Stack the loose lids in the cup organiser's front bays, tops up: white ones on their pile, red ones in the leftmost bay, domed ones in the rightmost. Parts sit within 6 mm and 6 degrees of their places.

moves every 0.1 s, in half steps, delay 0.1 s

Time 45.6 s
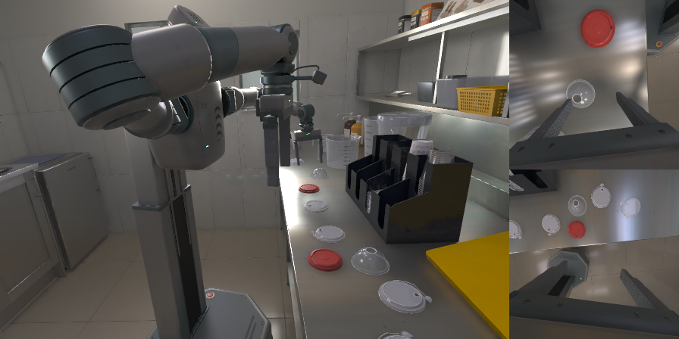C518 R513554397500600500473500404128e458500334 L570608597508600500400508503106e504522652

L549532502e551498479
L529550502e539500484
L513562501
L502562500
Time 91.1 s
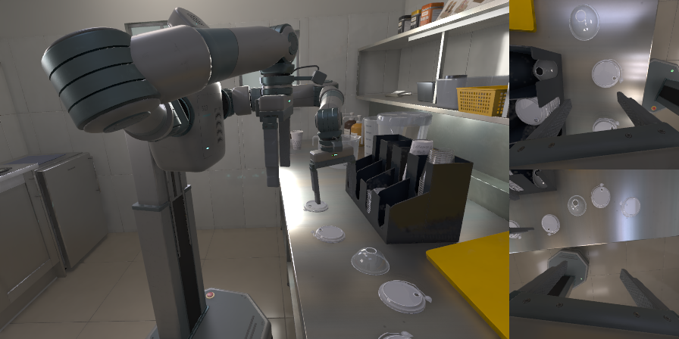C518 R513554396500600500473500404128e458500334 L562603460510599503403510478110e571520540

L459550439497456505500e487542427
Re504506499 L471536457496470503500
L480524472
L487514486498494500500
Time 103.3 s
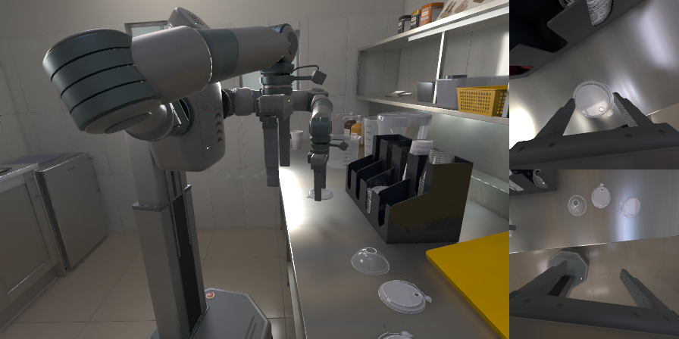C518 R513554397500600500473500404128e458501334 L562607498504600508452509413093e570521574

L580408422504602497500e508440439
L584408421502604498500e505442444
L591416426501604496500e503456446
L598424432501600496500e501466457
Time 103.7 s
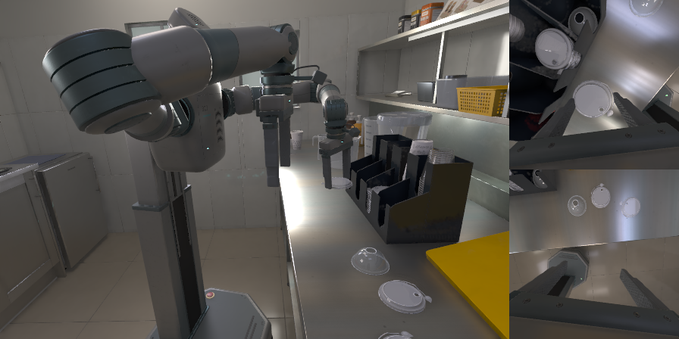C518 R513554397500600500473500404128e458500334 L576592485509599506413511453093e571511564

L607440445499584496500e502480459
L612458460499566496500
L607476476499542496500
L592488489
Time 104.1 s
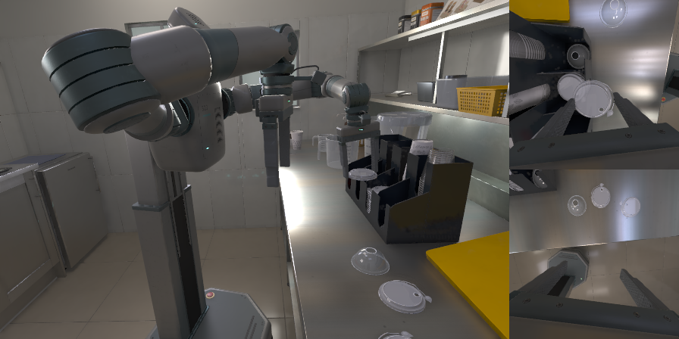C518 R513554397500600500473500404128e458500334 L594583476512599501401512496093e571509559

L567496496
L545498501
hold
hold
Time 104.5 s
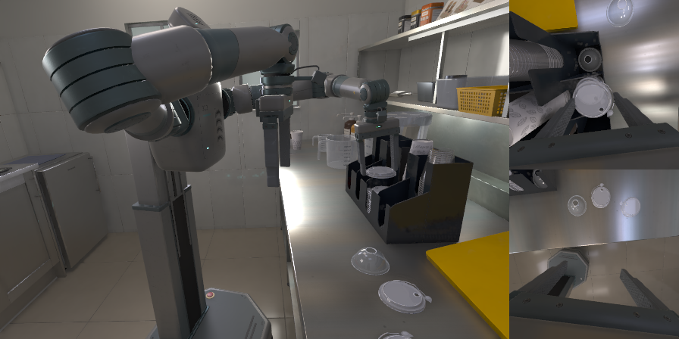C518 R513554397500600500473500404128e458500334 L605582475513599500401513502093e571509556

L503500504
hold
hold
L498498502
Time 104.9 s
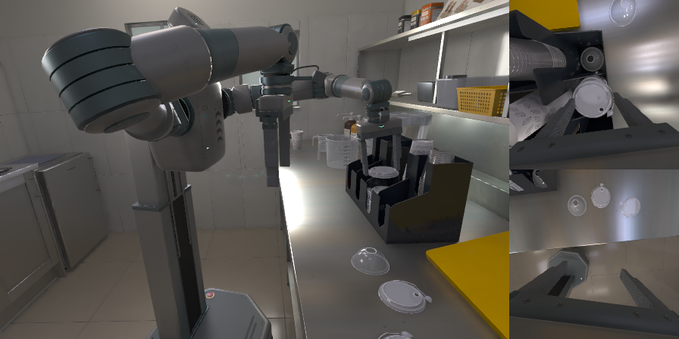C518 R513554397500600500473500404128e457500334 L606582475513599500401513502093e571510556

L500502502
L502512502
L507524503
L509534502
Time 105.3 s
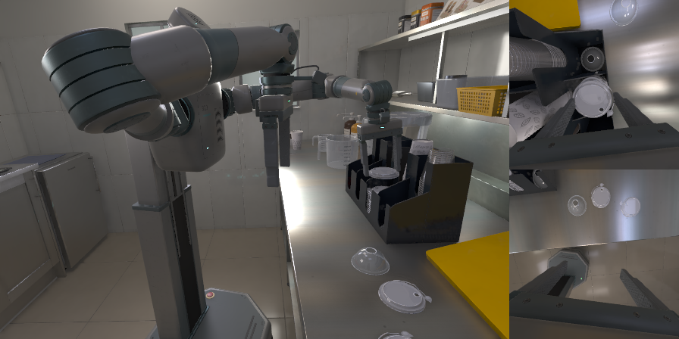C518 R513554397500600500473500404128e457500334 L606584475513599500401513502093e571511556

L509542502
L506550501
L504552501
L504548501
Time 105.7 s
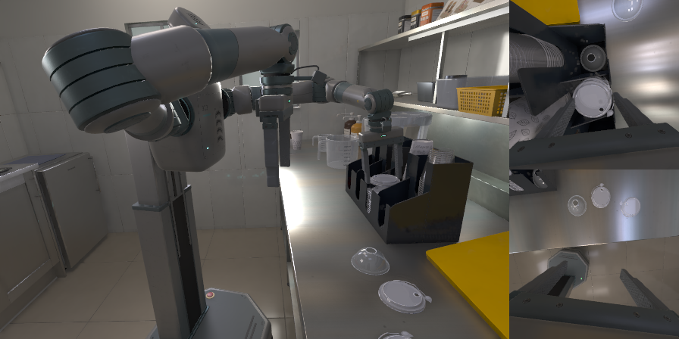C518 R513554397500600500473500404128e458500334 L608592475513599500401513502093e572515555

L503538504
L501528504
L501516504
hold
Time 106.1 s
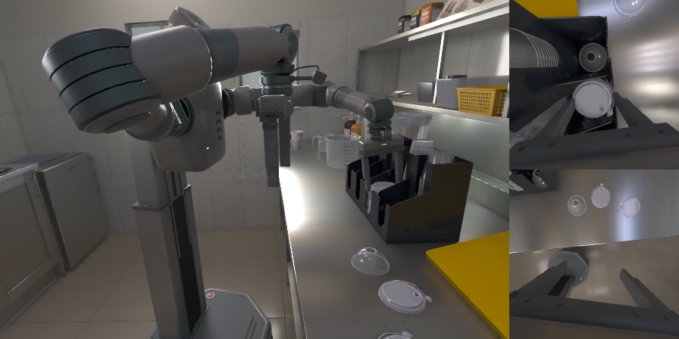C518 R513554397500600500473500404128e458500334 L609598475513599500401513502093e572518555

L498502502500500500503
hold
hold
hold
hold
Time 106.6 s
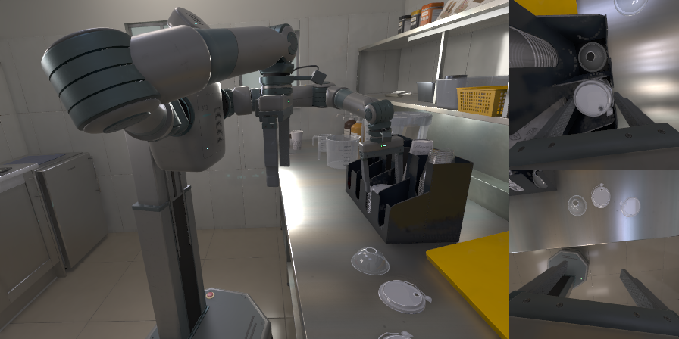C518 R513554397500600500473500404128e458500334 L608598475513599500401513502096e572519555

hold
R505506495500506500482 L498486502
R514516487500516500500 L496472503
R529534472500532500500 L484450503
R540548457502546500500 L468438503
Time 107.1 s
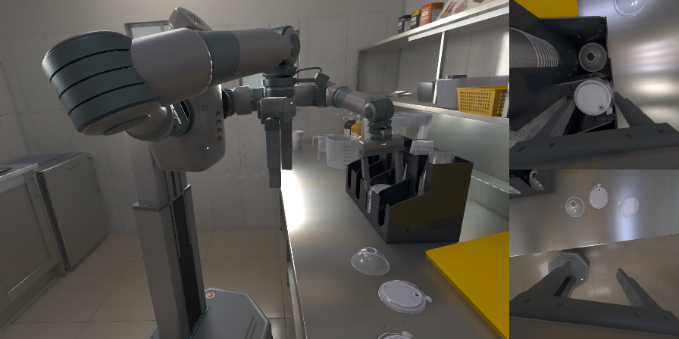C518 R515556394500600500466500406110e457502334 L608595475513599500401513502096e572517555

R550558447502566498500 L438446505
R553564442502582498500 L411464504
R557566441502592498500e502526498 L395482506e498478521
R557566441500598498500 L387490507500500500532
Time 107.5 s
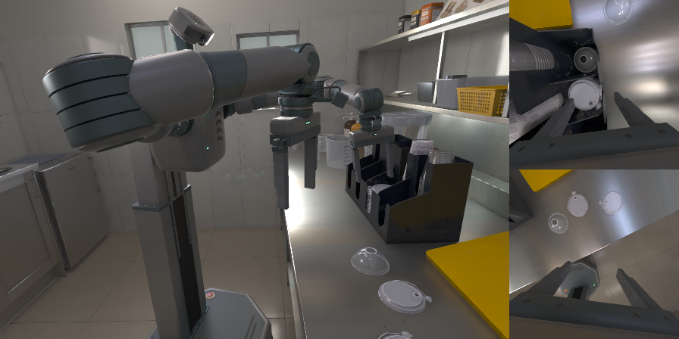C518 R524567385500600502431502428110e457507333 L596588475514599500401514502096e571512558

R559566441499600496500 L383494508
R559566441499600496500 L384494512
R557566439499600494500 L396494528
R557566439499600494500 L411494551499500504500
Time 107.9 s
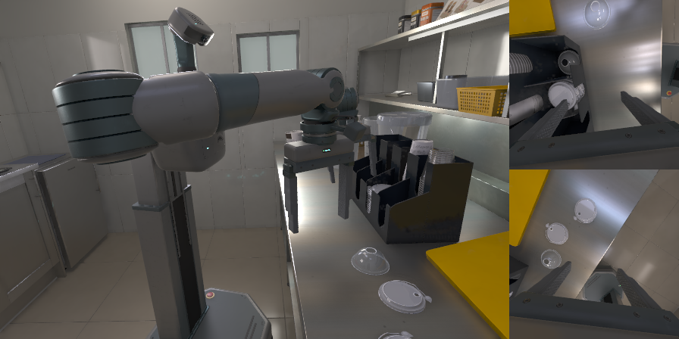C518 R534578375502600501403503477110e458511333 L578587476515599500401515502128e571509561

R557566439499602496500e526520505 L434492587
R559564439497602496500e530518506 L457490617
R559562439497600496500e537520509 L474490638501500506500
R557564439497600495500e539520510 L480490649502500508500
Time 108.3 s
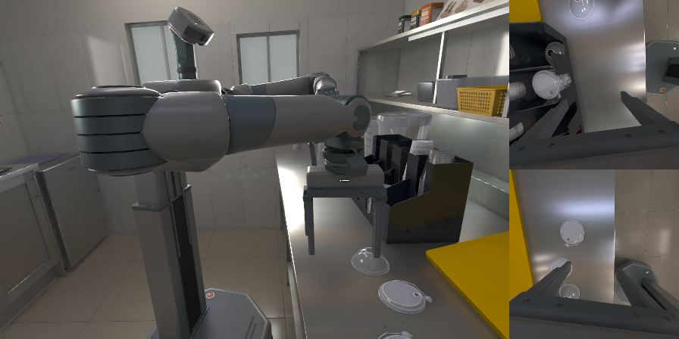C518 R544589365504600499406504534110e462515334 L569586492513599499401513502128e568509577

R557566439497600495500 L480488651502500508500
R556566437497598496500 L480488651502500508500
R556564437495590497500 L482488651502500508500e431502647
R555564440495580497500 L483488653502500508500
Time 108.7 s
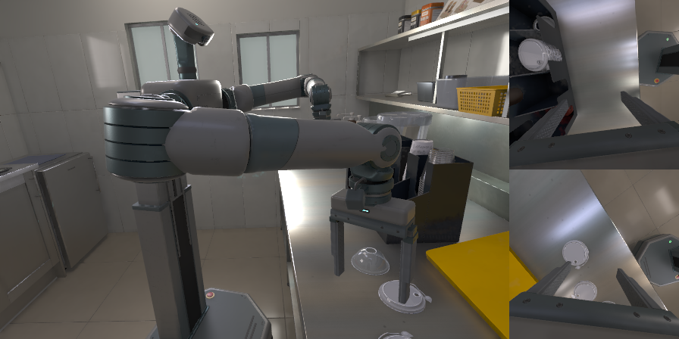C518 R553600354503600496438505578110e469519336 L566584517509600500400509503128e559509602

R552560444495562497500 L482488651502500508500
R545552452498546498500 L480488651502500508500
R535538462498528498500 L480490651502500508500
R523526475 L482490649502500508500
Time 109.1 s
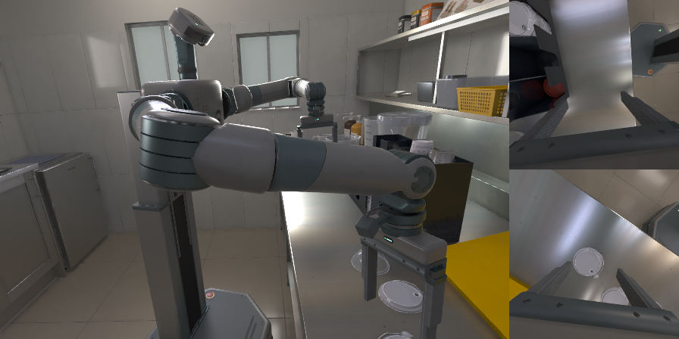C518 R561610346502600493464507593110e477523339 L564582541505600500400505503128e543512625

L482490641e391518603
L482490630501500506500e396516587
L484490612e410516568
R500500500 L488492590501498504500e427512550
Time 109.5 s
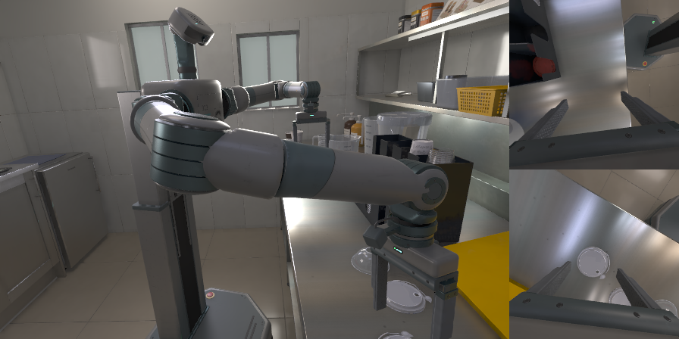C518 R563611344502600493466508594110e479524340 L561581563502600499400502503128e524515641

L491494565e451510531
L494496542
L497496523502500502500
hold
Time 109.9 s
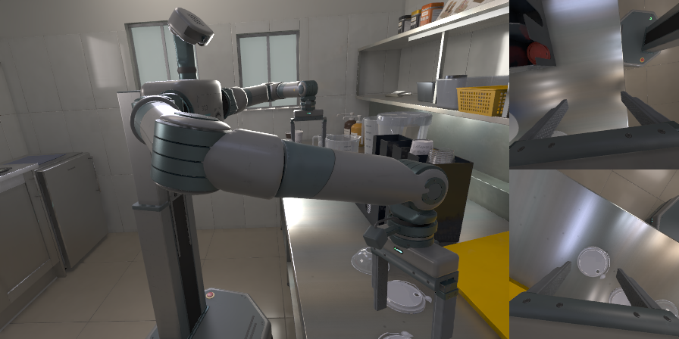C518 R563611344502600493466508594110e479524340 L560580572500600500400500502128e517516646

hold
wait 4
R496496499 L498500498
R496494499
hold
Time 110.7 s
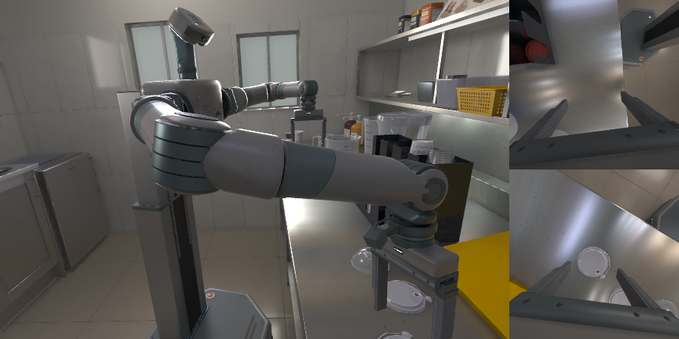C518 R563611344502600493466508594110e479524339 L560580572500600500400500502128e517516645

hold
hold
R498512500
R500526498
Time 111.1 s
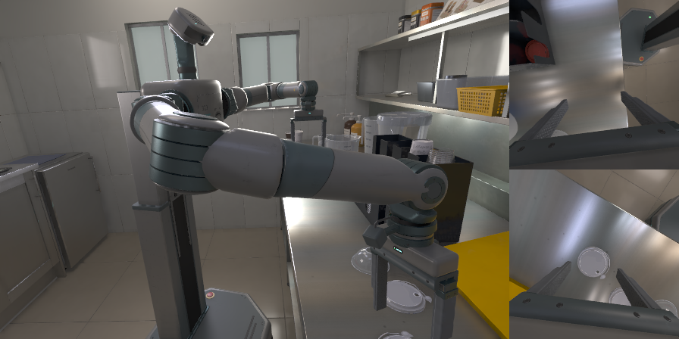C518 R563611344502600493466508594110e478524339 L560580572500600500400500502128e517516645

R500546498500502500500
R500558498
R498558498
R498550500
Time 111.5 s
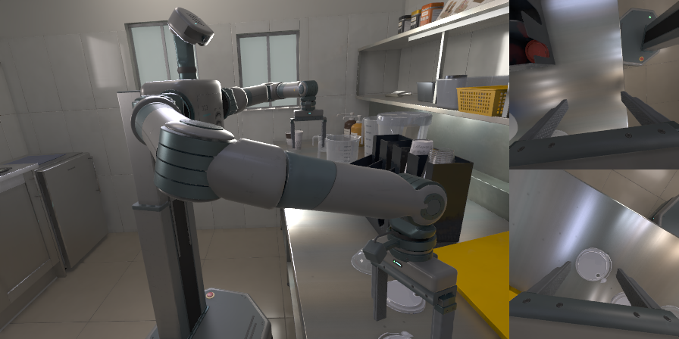C518 R563620343502600493467508594110e480528340 L560580572500600500400500502128e517516645

R498536500
R498522500
R498512500
hold
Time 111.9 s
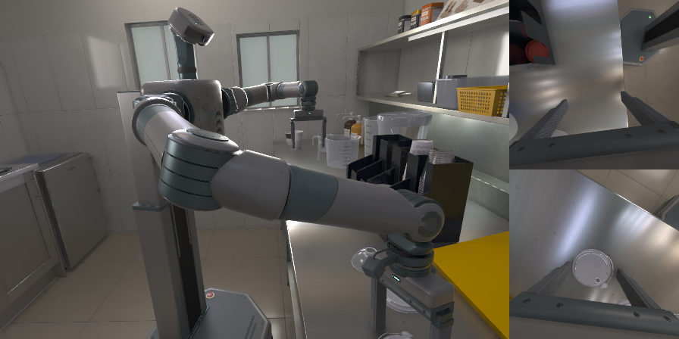C518 R563625344502600493467508594110e481531341 L560580572500600500400500502128e517516645

hold
hold
R498498500500500500481
hold
hold
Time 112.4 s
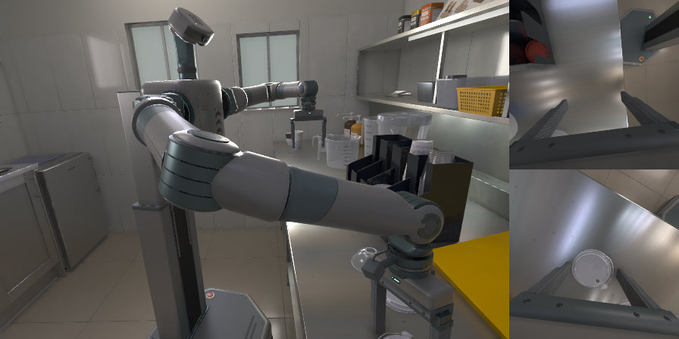C518 R563625344502600493467508594096e481531341 L560580572500600500400500502128e517516645

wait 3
R498496500
R498484500
R498468502
R500442512500498498500
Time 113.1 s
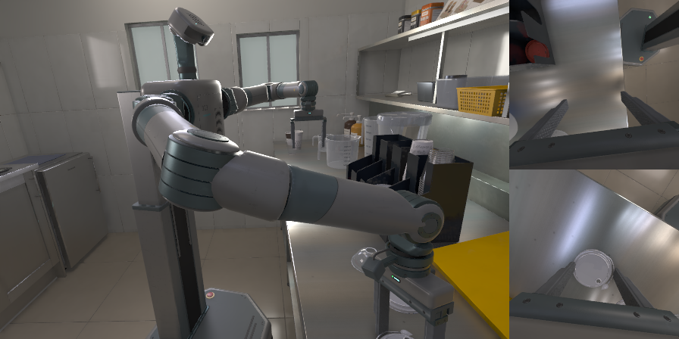C518 R563623344502600493467508594093e480530341 L560580572500600500400500502128e517516645

R502422530500494500500e500462498
R510420565500488500500e511460504
R517430601500482500500e527464513
R521446630500472500500e543474522 L498498500
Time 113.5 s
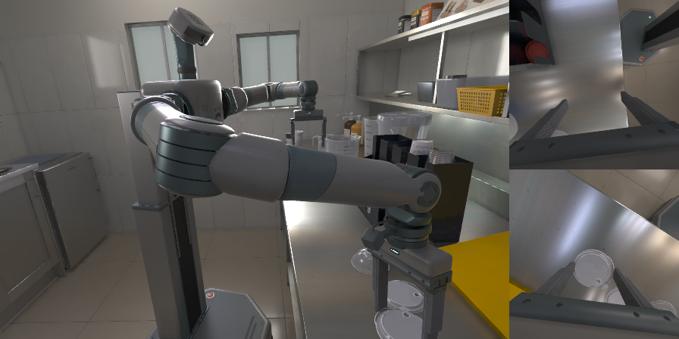C518 R565612352503600493462508592093e481524341 L560580572500600500400500502128e517517645

R524454644500466500500e555478529
R525460650498460500500e560482534
R526462652498458500500e570482543
R526462652500456498500e571480546
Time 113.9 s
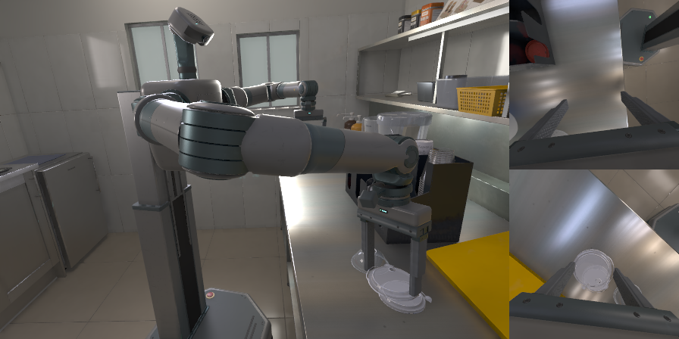C518 R569605376505600492444509582093e490520346 L560580572500600500400500502128e517516645

R524462652500456498500
R523462650500456498500
R523462650500456500500
R524462652500454500500
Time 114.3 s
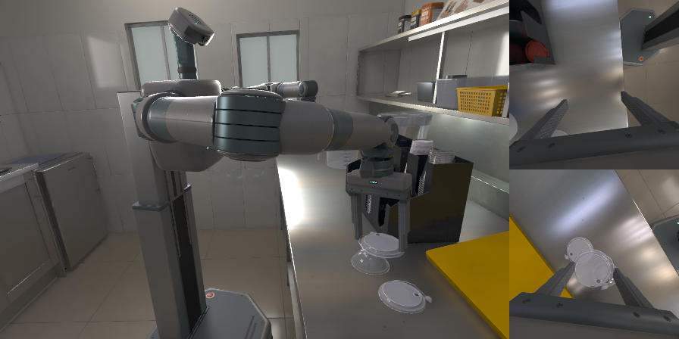C518 R573599401507599493425510565093e502517354 L560580572500600500400500502128e517516645

R526462652500454498500
R526462652500454498500
R523462650500456498500e575476586
R524462652502456498500
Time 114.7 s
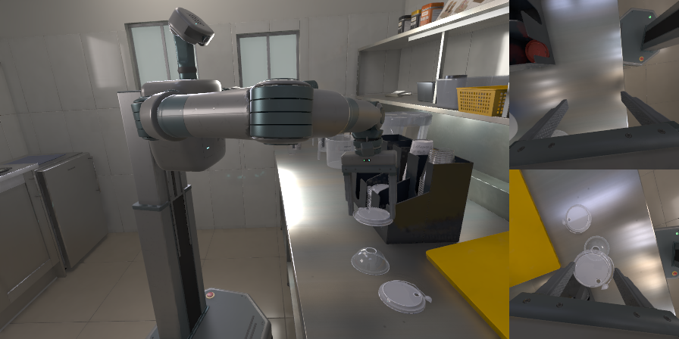C518 R578593426510599494411511544093e514514367 L560580572500600500400500502128e517516645

R524462652502456498500
R524462652502456498500
R525462650500458498500
R533462648500462498500
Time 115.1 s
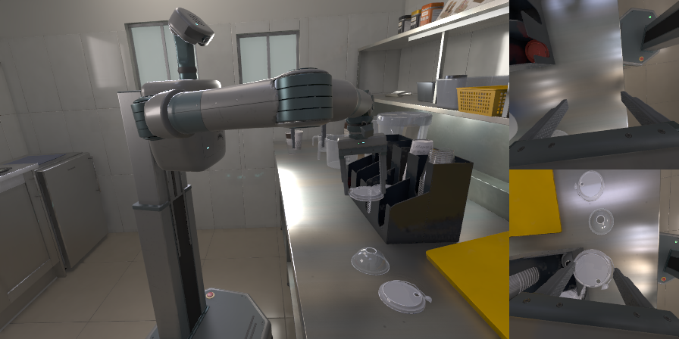C518 R582587451511599497403512520093e525511384 L560580572500600500400500502128e517516645

R544464640500468498500
R567472615502474498500
R587480586502482498500
R594490550
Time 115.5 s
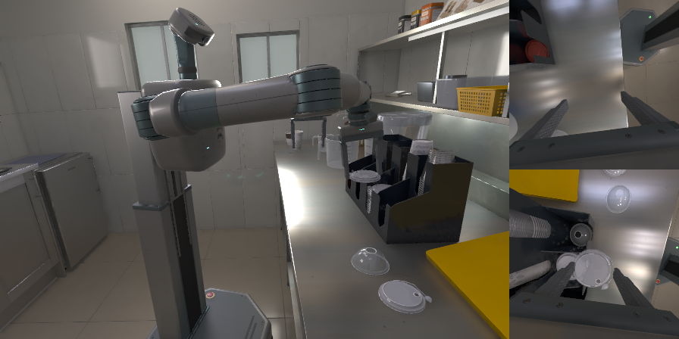C518 R592582472512599499401512504093e534510403 L560580573500600500400500502128e517516645

R586496523
R566498505
R544498497
R523498495
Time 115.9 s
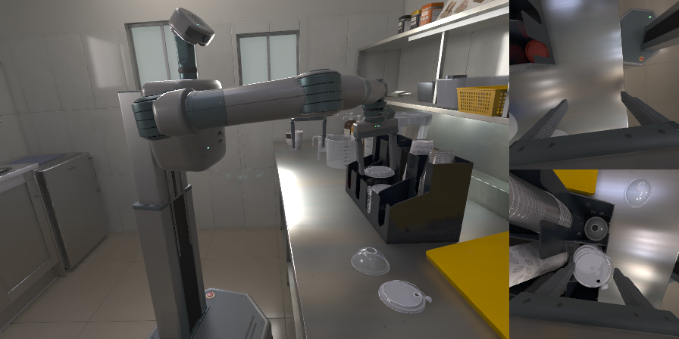C518 R604582475512599499401512503093e537511413 L560580572500600500400500502128e517516645

hold
hold
hold
hold
hold
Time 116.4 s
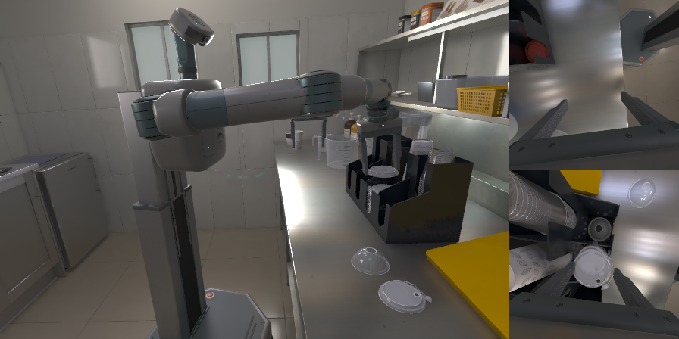C518 R606582475513599500401513503093e537511414 L560580572500600500400500502128e517516645

hold
R497498496
hold
R497498496
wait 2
R499508496
R501518496
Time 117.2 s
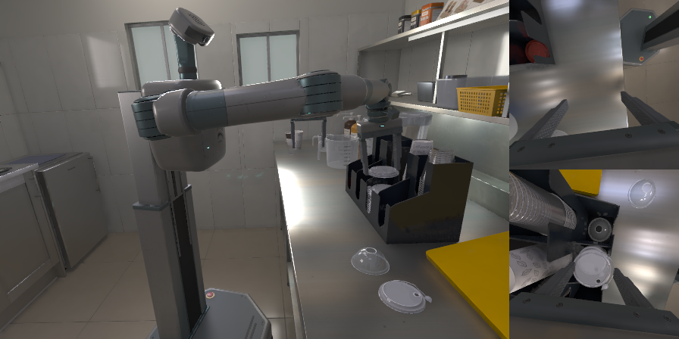C518 R606582475513599500401513503093e537512414 L560580572500600500400500502128e517516645

R505528495
R505536497
R505542497
R505546497
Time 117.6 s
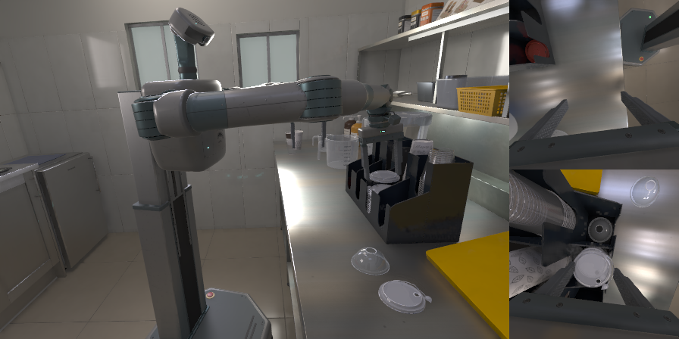C518 R607588474513599499401513503093e537515415 L560580572500600500400500502128e517516645

R504544497
R502538498
R502528500
R500520500
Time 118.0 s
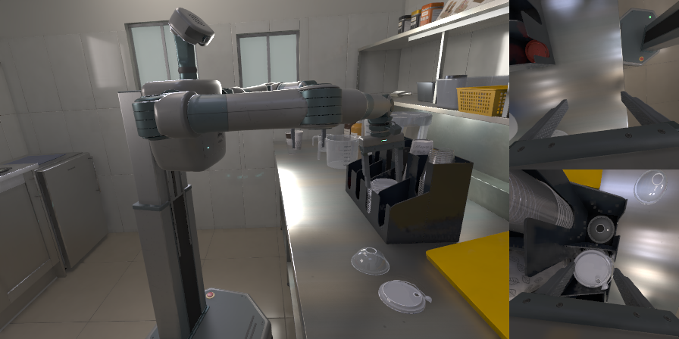C518 R608595474513599499401513503093e538519415 L560580572500600500400500502128e517516645

hold
R498504498500498500503
hold
hold
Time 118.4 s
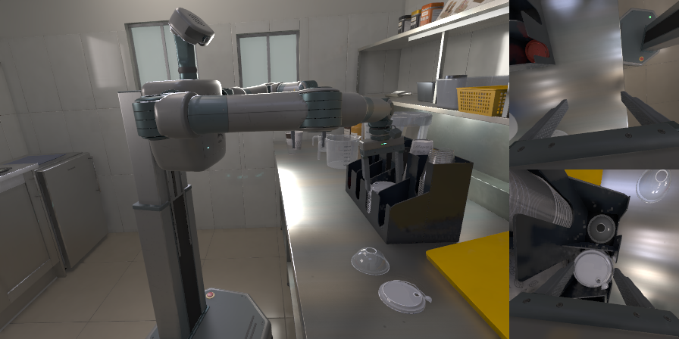C518 R608597474513599500401513502096e538520416 L560580572500600500400500502128e517516645

hold
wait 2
R496484499
R494472499
R484450499
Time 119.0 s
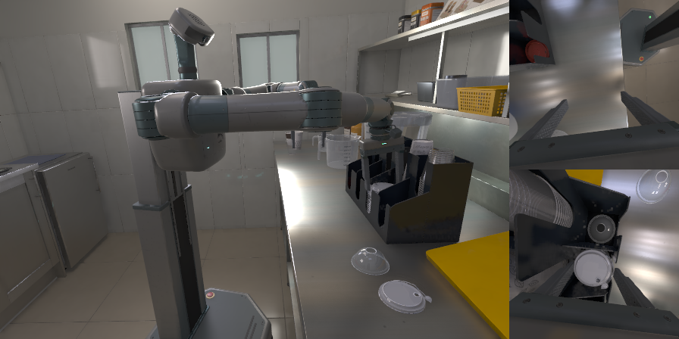C518 R608595474513599499401513502096e538519416 L560580572500600500400500502128e517516645

R467440501
R441446500
R416462499
R398480501e482474444
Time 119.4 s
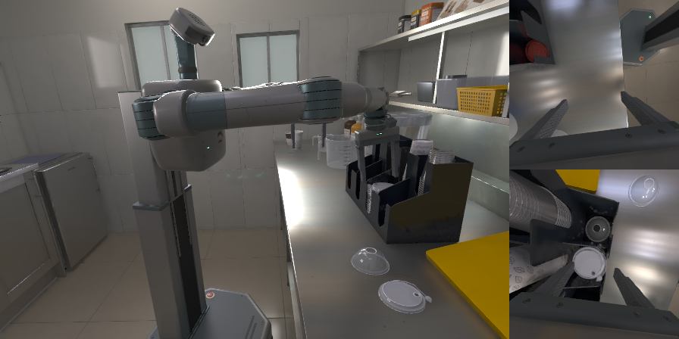C518 R601587474513599499401513502096e536514410 L560580572500600500400500502128e517516645

R390488501500502500510
R384494502
R384496500500500502500
R393500488
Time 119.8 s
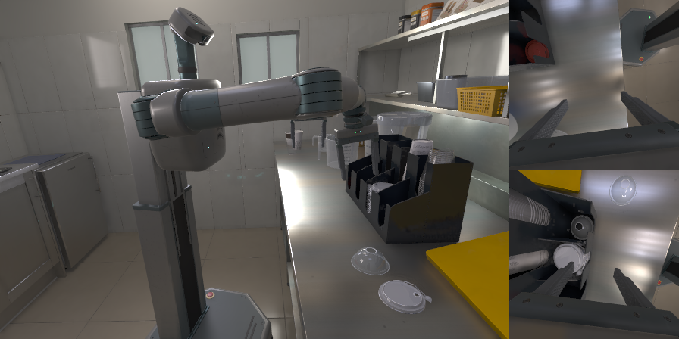C518 R583586475514599499401514502096e533510400 L560580572500600500400500502128e517516645

R410506470
R438520437
R464530407501500504500
R486540382
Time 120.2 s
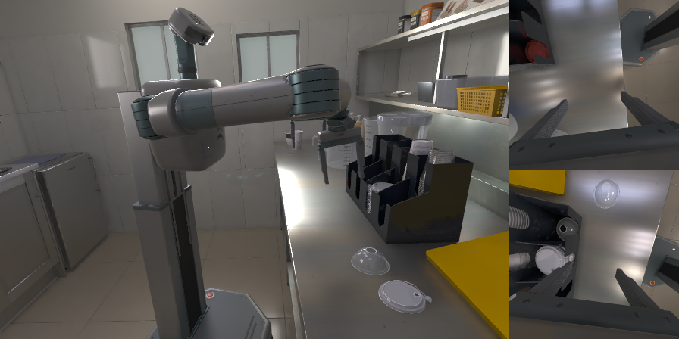C518 R572588467513599500401513502106e528511389 L560580572500600500400500502128e517516645

R495544370501500504500
R500548363501500504500e444528409
R500548361499500504500
R502546361499500504500
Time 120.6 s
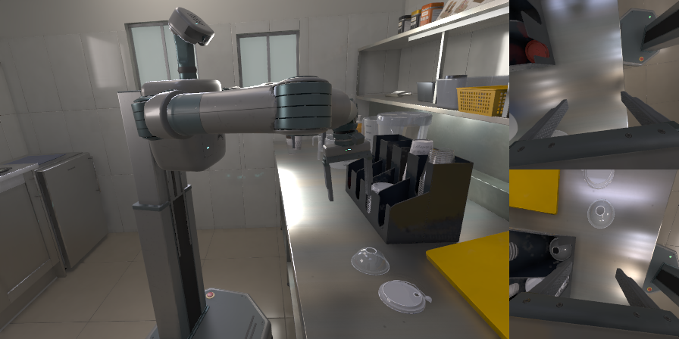C518 R572596445511599500401511502106e519515374 L560580572500600500400500502128e517516645

R502546363499500504500
R501544369
R501540379501500504500
R501534398
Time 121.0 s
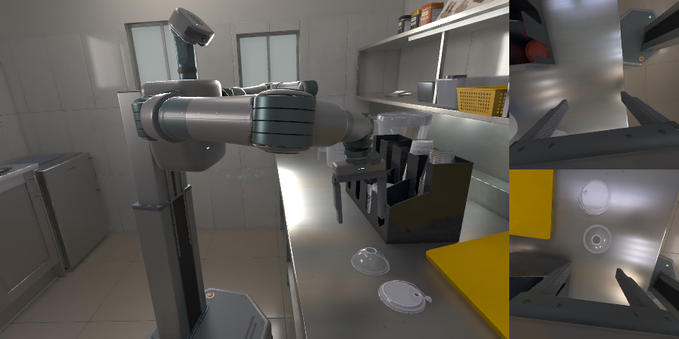C518 R573603424509600500400509502106e510520362 L560580572500600500400500502128e517516645

R501528418
R500520441
R500512459498502500500
hold
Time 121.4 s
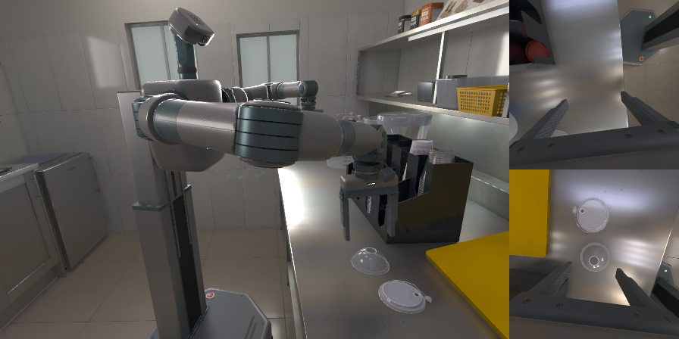C518 R573607412508600500400508502106e505523357 L560580572500600500400500502128e517516645

hold
hold
R497498496
hold
hold
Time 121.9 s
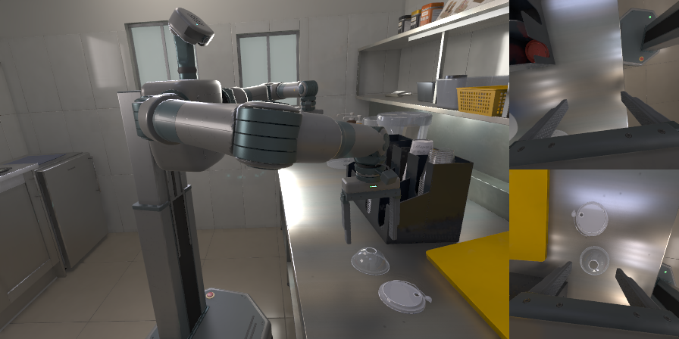C518 R573608411507600500400507503106e505523357 L560580572500600500400500502128e517516645

R498508498
R498522500
R498542500e505520505
R498558500e508528509
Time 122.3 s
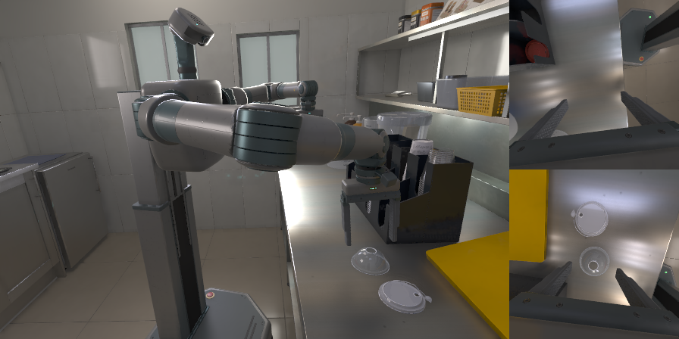C518 R573611411507600500400507503106e505524357 L560580572500600500400500502128e517516645

R498562500e506532507
R498560498e508532511
R496552499
R498542498
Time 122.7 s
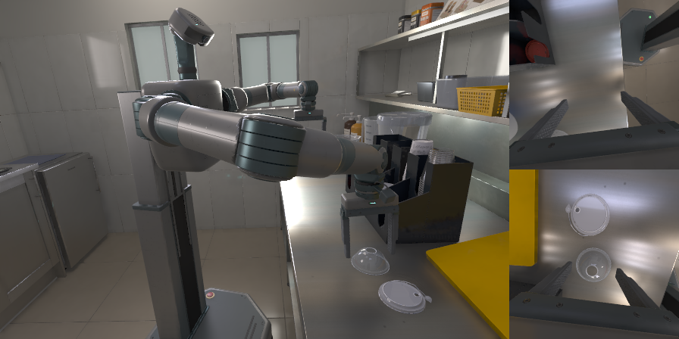C518 R573621411507600500400507503106e506529359 L560580572500600500400500502128e517516645

R498530498
R498518500
R498508498
R496504499
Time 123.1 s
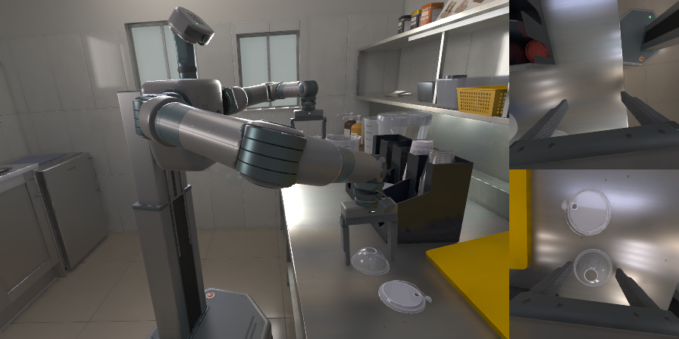C518 R573625411507600500400507503106e506531359 L560580572500600500400500502128e517516645

hold
hold
hold
R498498498500500500473
hold
